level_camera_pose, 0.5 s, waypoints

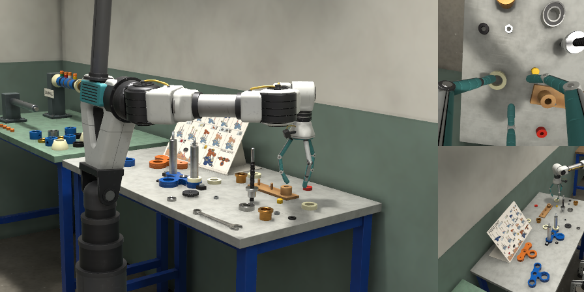R 273 558 2113, 0 100 0, -29 0 96, 66, tips 0 -40 200, 34 20 200, -34 20 199. Base. Camera 644, 0 21 98, 100 -1 0
R568640778500600500471500596066t500500500i500500500m500500500 B500500500

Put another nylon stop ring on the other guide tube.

R576649773500600500471500596066
